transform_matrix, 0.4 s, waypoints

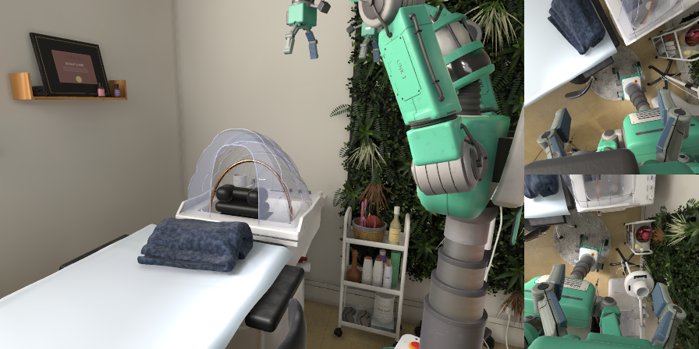R 406 -241 786, 0 0 -100, 0 -100 0, 116. L 434 182 763, 0 0 -100, 0 -100 0, 116. Base. Camera -125 1028 637, 63 -75 -22, -77 -64 0
right matrix: 1.000 0.000 0.002 0.406 0.000 -1.000 0.002 -0.241 0.002 -0.002 -1.000 0.786; gripper: 0.116
left matrix: 1.000 0.000 0.001 0.434 0.000 -1.000 0.002 0.182 0.001 -0.002 -1.000 0.763; gripper: 0.116
base: 0.000 0.000 0.000

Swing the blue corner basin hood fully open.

right matrix: 1.000 0.000 0.002 0.406 0.000 -1.000 0.002 -0.239 0.002 -0.002 -1.000 0.787
left matrix: 1.000 0.000 0.001 0.434 0.000 -1.000 0.001 0.183 0.001 -0.001 -1.000 0.763
base: 0.044 -0.012 -0.061
